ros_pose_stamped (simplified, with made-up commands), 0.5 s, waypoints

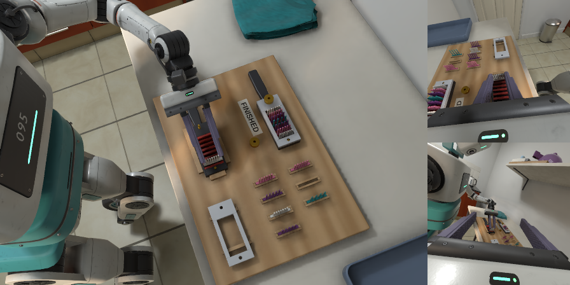R 290 -302 332, 26 96 -7, 93 -24 27, 128. L 429 46 72, 21 -75 -62, -96 -27 0, 33. Camera 486 -292 849, -6 43 -90, 99 -7 -10
right_pose: {position: {x: 0.2905, y: -0.3019, z: 0.3317}, orientation: {x: -0.517, y: -0.518, z: -0.593, w: 0.336}}
right_gripper: {position: 0.1280}
left_pose: {position: {x: 0.4287, y: 0.0456, z: 0.0724}, orientation: {x: 0.717, y: -0.545, z: 0.346, w: 0.263}}
left_gripper: {position: 0.0334}

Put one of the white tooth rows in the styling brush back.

right_pose: {position: {x: 0.2903, y: -0.3019, z: 0.3317}, orientation: {x: -0.517, y: -0.517, z: -0.594, w: 0.336}}
left_pose: {position: {x: 0.4289, y: 0.0465, z: 0.0643}, orientation: {x: 0.716, y: -0.546, z: 0.349, w: 0.260}}
left_gripper: {position: 0.0294}
